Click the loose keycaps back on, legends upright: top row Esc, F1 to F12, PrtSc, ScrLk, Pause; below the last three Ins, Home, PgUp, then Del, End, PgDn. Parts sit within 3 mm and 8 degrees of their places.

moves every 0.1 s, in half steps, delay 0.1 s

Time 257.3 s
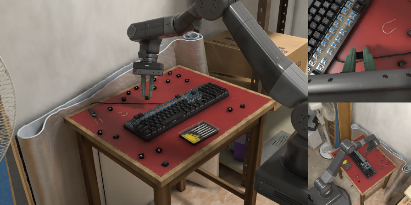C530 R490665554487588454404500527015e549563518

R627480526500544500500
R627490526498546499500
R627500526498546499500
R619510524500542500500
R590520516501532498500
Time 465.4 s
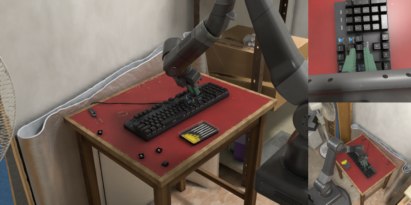C530 R530669560535588532568500427016e553550498

hold
hold
hold
R501500498502500501504
hold
R503496499
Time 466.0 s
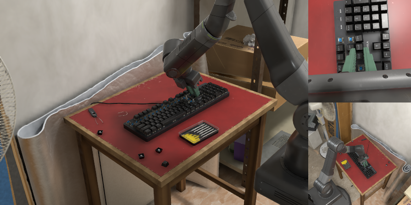C530 R530670560535588533568500427016e553550498

R502492501
R500488500
R501488498
R501490498
hold
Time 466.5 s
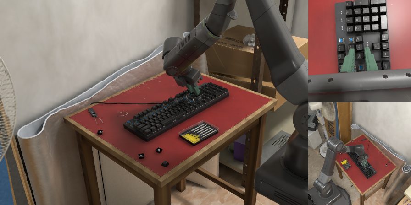C530 R530667560535588533568500427020e554549497

hold
hold
R503498499500500500480
hold
hold
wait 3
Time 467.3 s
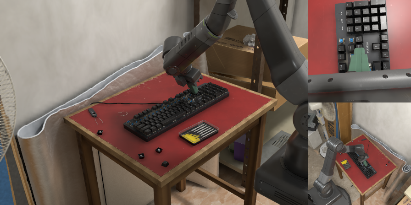C530 R530667560535588533568500427000e554549497

R501502498
R500506500
R500512500
R500520500
R501520498
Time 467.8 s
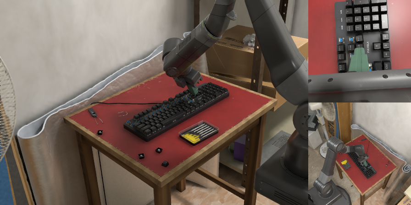C530 R530669560535588533568500427000e553550498

R503524499
R503518499
R503508499
R503496499
R501486498
